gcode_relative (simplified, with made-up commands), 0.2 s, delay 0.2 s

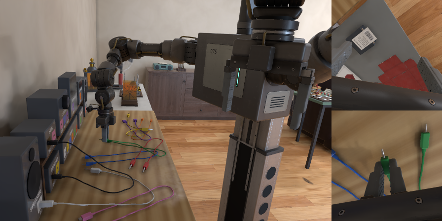R 455 -379 52, 0 0 -100, -60 -80 0, 11. L 413 396 415, 0 0 -100, -34 94 0, 110. Base. Camera 768 669 534, -49 -82 -29, -86 50 6

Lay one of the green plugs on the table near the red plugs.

T1 G91 G1 X-9.5 Y37.0 Z10.8 A0.0 B-0.3 C10.2 S0.0
